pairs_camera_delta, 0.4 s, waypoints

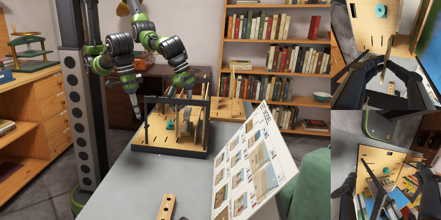R -114 -38 965, 11 56 82, -18 -80 57, 126, tips 0 -75 145, 12 74 146, -12 74 146. L 48 -10 990, -19 94 28, 96 24 -15, 0, tips 0 7 144, 12 -8 146, -12 -8 146. Base. Camera 529, 0 -93 -38

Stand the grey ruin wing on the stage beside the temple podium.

R: position x=+0 y=-1 z=+0 rotation rx=-0.1 ry=+0.3 rz=+0.0 index index_x=+0 index_y=+0 index_z=+0 middle middle_x=+0 middle_y=+0 middle_z=+0 | L: position x=+0 y=+9 z=+4 rotation rx=-0.2 ry=+0.1 rz=-0.2 thumb thumb_x=+0 thumb_y=-24 thumb_z=-14 index index_x=+0 index_y=+21 index_z=-11 middle middle_x=+0 middle_y=+21 middle_z=-11 | base forward=+0 left=+0 turn_left=+0.0
